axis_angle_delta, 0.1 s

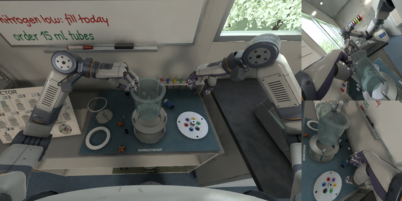R 479 -203 1094, 0 -1 -100, 63 78 0, 45, tips 15 17 124, 21 77 125, 4 77 125, -12 77 122, -27 79 109. L 445 67 1128, 1 -55 -83, 0 83 -55, 0, tips 15 -39 123, 24 -52 125, 6 -54 125, -10 -43 56, -22 -42 51. Base. Head 0 50. Camera 128 0 1439, 64 0 -77, 0 -100 0

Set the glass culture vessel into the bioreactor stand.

right position: 0.0 0.0 0.0; gripper: 4.5; thumb: 0.0 0.0 0.0; index: 0.0 0.0 0.0; middle: 0.0 0.0 0.0; ring: 0.0 0.0 0.0; little: 0.0 0.0 0.0
left position: 0.0 0.0 -3.4; rotation: -0.98 0.04 0.17 0.5; thumb: 1.0 -3.9 -2.5; index: -0.6 2.1 -1.1; middle: -0.1 2.5 -1.9; ring: 0.0 0.0 0.0; little: 0.1 0.1 0.0
base: 0.0 0.0 0.0
